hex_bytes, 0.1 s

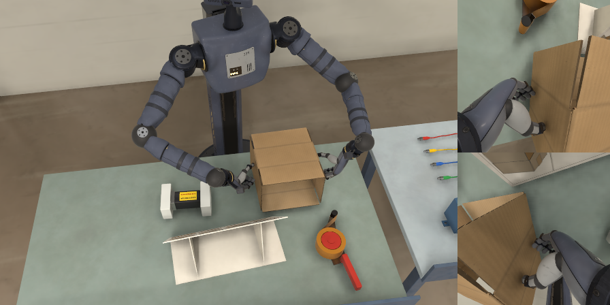R 35 1394 983, 67 17 72, -3 98 -20, 65, tips 13 7 124, 20 87 125, 4 87 125, -12 87 121, -28 89 109. L 308 1394 1019, -82 39 42, -12 -83 54, 64, tips 13 -7 124, 20 -87 125, 4 -87 125, -12 -88 122, -27 -89 109. Base. Camera 2273, -3 79 62, 100 4 0

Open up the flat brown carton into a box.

7FD7867E77687FF76352880080080080080080080080080080080080080080080084285E7D088A7C98AC536800800800800800800800800800800800800800800800800800800
